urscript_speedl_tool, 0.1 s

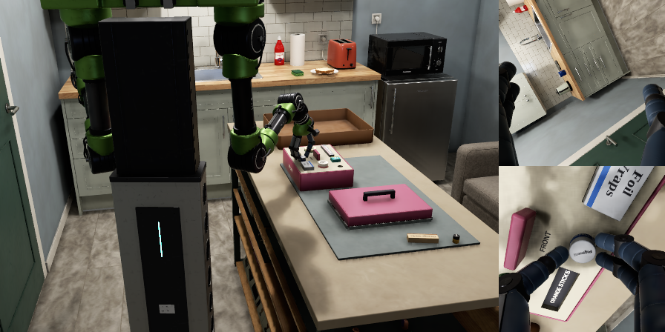R 193 725 1880, -1 100 1, -77 0 -64, 27, tips 0 -23 145, 12 22 147, -12 22 147. L -581 521 1964, 14 45 88, -47 82 -34, 126, tips 0 75 145, 12 -74 147, -12 -74 147. Base. Camera 827, -1 38 93, 100 2 0

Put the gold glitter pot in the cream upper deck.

speedl(in_tool([0.146, -0.005, -0.096, 0.00, 0.00, 0.28]), a=5) # right
rq_move(212) # right
set_thumb([0.000, 0.028, -0.010]) # right
set_index([0.000, -0.027, -0.010]) # right
set_middle([0.000, -0.027, -0.010]) # right
speedl(in_tool([0.000, 0.000, 0.000, 0.00, 0.00, 0.00]), a=5) # left
rq_move(0) # left
set_thumb([0.000, 0.000, 0.000]) # left
set_index([0.000, 0.000, 0.000]) # left
set_middle([0.000, 0.000, 0.000]) # left
set_base([0.000, 0.000, 0.00])
